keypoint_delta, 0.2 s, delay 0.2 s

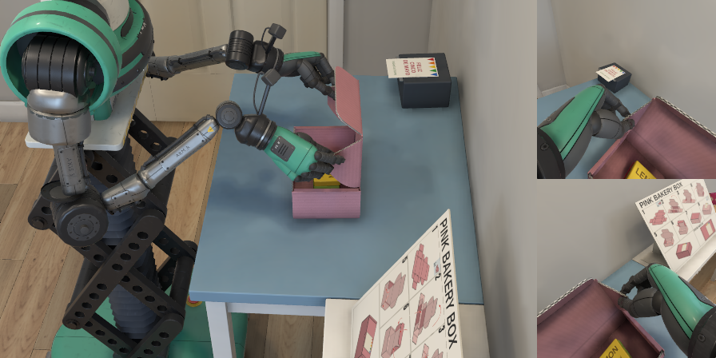R 75 1064 1216, 70 61 38, 48 0 -88, 0, tips 18 43 124, 22 56 126, 7 44 65, -9 40 58, -21 40 52. L 88 1067 1430, 64 62 -46, -58 0 -82, 0, tips 16 -42 124, 16 -55 126, 7 -43 64, -10 -41 57, -22 -41 52. Base. Camera 2080, -3 67 74, 100 5 0

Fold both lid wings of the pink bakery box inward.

R498501519503499494502499494t500517493i498478490m500500499r499501498l500501499 L495500482504501504503501505t501482493i504520491m500499498r499498499l500499499 B500500500
